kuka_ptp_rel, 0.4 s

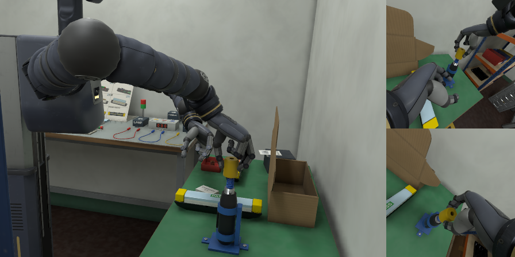R joints 117 61 -123 123 -121 65 -100, 513 -259 227, 0 0 -100, 99 -15 0, 29, tips 15 24 124, 23 68 125, 8 68 125, -10 43 56, -22 42 51. L joints 72 32 -94 113 54 -22 86, 424 -114 197, -37 -72 -58, -89 46 0, 24, tips 15 -20 124, 15 -74 126, 6 -43 74, -10 -40 66, -21 -39 59. Torso joints 726. Base. Camera 373 -1054 516, 5 97 -24, 100 -4 5

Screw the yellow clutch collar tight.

R: PTP_REL {A1 -5.88, A2 -0.02, A3 0.82, A4 -0.55, A5 -5.43, A6 -1.30, A7 2.41}
R: GRIP(14.0)
L: PTP_REL {A1 -0.03, A2 -0.08, A3 0.07, A4 0.01, A5 -0.07, A6 -0.12, A7 0.08}
L: GRIP(24.5)
